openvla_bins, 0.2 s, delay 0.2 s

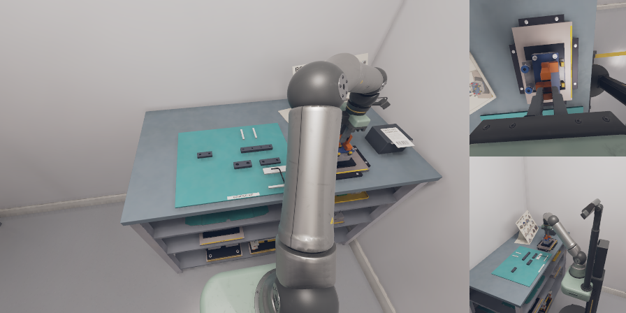R 403 -73 755, 0 67 74, 15 73 -67, 16. Base. Head -9 49. Camera 660, 0 -66 -75

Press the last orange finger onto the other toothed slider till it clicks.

128 130 130 128 128 128 0 128 128 128 128 128
